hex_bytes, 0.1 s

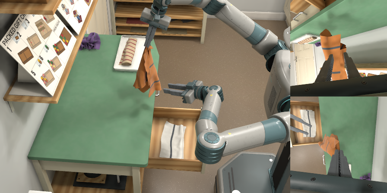R -5 955 1374, -27 96 2, -92 -27 28, 2. L 97 1160 1281, -77 32 54, -57 0 -82, 33. Base. Camera 2195, -1 69 73, 100 2 0

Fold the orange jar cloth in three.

805800800800800800F837E984D80F8B47EB835BE1800800800
